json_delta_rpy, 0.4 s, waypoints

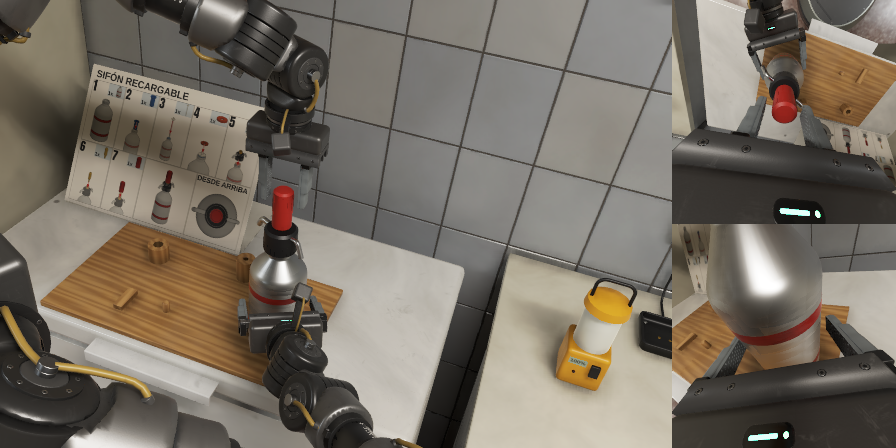R 558 -32 80, 56 77 -31, 81 -59 0, 110. L 564 -24 299, 0 0 -100, -45 89 0, 48. Base. Camera -7 -607 842, 62 52 -58, 69 -72 10

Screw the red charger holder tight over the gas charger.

{"right": {"position": {"x": -42.9, "y": -57.7, "z": 23.0}, "rotation": {"roll": 0.1, "pitch": 0.0, "yaw": 0.1}}, "left": {"position": {"x": -33.6, "y": 17.6, "z": 41.1}, "rotation": {"roll": 0.0, "pitch": -0.1, "yaw": 10.5}}}
